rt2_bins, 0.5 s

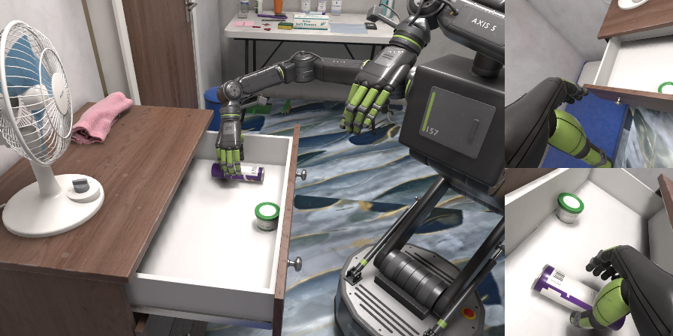R 465 -433 774, -11 11 -99, 71 70 0, 67, tips 15 6 124, 21 88 125, 4 88 125, -13 88 122, -27 88 109. L 426 -34 1093, 0 0 -100, -100 0 0, 96, tips 15 12 123, 21 -106 124, 4 -106 125, -13 -107 122, -28 -104 102. Camera 1019 382 1445, -49 -66 -57, -80 60 0

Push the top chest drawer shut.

0 124 184 191 92 101 141 98 128 133 128 128 125 128 128 126 128 128 126 128 127 128 128 128 128 128 128 128 128 0 128 128 128 128 128 128 128 128 128 128 128 128 128 128 128
